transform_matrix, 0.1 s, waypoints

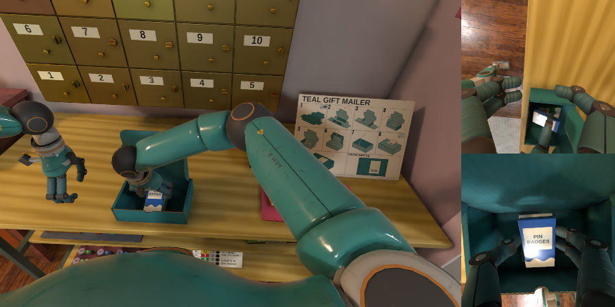R 507 115 55, 36 -3 -93, -8 -100 0, 50, tips 0 -34 145, 12 33 146, -12 34 146. L 461 309 132, 0 0 -100, 100 0 0, 46, tips 0 32 130, 12 -31 130, -12 -31 130. Base. Camera 19 -77 651, 75 -7 -66, -6 -100 4
right matrix: 0.929 -0.084 0.362 0.507 -0.078 -0.996 -0.030 0.115 0.363 0.000 -0.932 0.055; gripper: 0.050; thumb: 0.000 -0.034 0.145; index: 0.012 0.033 0.146; middle: -0.012 0.034 0.146
left matrix: 0.004 1.000 0.002 0.461 1.000 -0.004 0.004 0.309 0.004 0.002 -1.000 0.132; gripper: 0.046; thumb: 0.000 0.032 0.130; index: 0.012 -0.031 0.130; middle: -0.012 -0.031 0.130
base: 0.000 0.000 0.000

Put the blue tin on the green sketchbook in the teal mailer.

right matrix: 0.937 -0.083 0.340 0.506 -0.078 -0.997 -0.028 0.114 0.341 -0.001 -0.940 0.036; gripper: 0.036; thumb: 0.000 -0.022 0.142; index: 0.012 0.025 0.145; middle: -0.012 0.025 0.145
left matrix: 0.004 1.000 0.002 0.461 1.000 -0.004 -0.002 0.310 -0.002 0.002 -1.000 0.131; middle: -0.012 -0.030 0.130
base: 0.000 -0.001 0.000
